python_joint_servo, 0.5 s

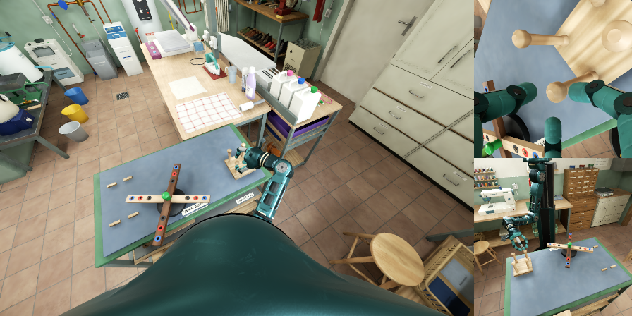R joints 31 13 101 74 -81 128, 523 -38 160, 37 53 -76, -66 -42 -62, 37, tips 0 -27 152, 23 13 152, -23 13 152. Torso joints 758. Base. Camera 102 -4 793, 57 -3 -82, -5 -100 0
arm.servo_j([0.549, 0.224, 1.767, 1.289, -1.415, 2.235])
arm.gripper.move(0.037)
arm.move_thumb(0.000, -0.027, 0.152)
arm.move_index(0.023, 0.013, 0.152)
arm.move_middle(-0.023, 0.013, 0.152)
torso.move(0.758)
base.move(0.000, 0.000, 0.000)

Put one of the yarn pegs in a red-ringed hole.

arm.servo_j([0.521, 0.208, 1.708, 1.296, -1.367, 2.163])
arm.gripper.move(0.036)
arm.move_thumb(0.000, -0.026, 0.153)
arm.move_index(0.023, 0.014, 0.152)
arm.move_middle(-0.022, 0.013, 0.152)
